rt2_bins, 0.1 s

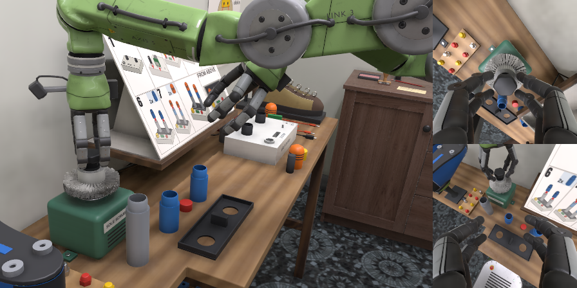R 476 114 257, 56 29 -78, 45 -89 -1, 69, tips 18 -43 147, 18 42 147, -18 43 146, -18 -43 147. L 671 232 179, 0 0 -100, 68 -74 0, 38, tips 18 27 147, 18 -27 147, -18 -27 147, -18 26 146. Base. Camera 239 798 492, 30 -88 -38, -93 -35 7

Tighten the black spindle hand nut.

0 128 128 128 128 128 128 114 128 128 128 128 128 128 128 128 128 128 128 128 128 128 128 128 128 128 186 128 128 128 128 128 128 128 128 128 128 128 128 128 128 128
